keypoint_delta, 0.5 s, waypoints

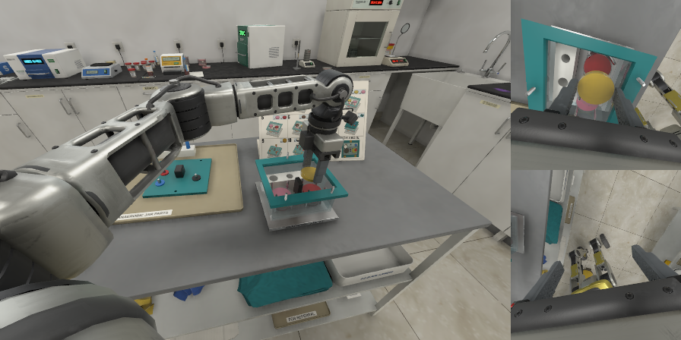R 361 93 40, 0 100 0, 68 0 -73, 110. L 151 319 402, -1 100 -1, 21 -1 -98, 57. Base. Camera 453, 0 62 78, 100 0 0

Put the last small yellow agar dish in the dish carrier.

R499500501500500499500499499 L513508501501500506503500498 B500500500
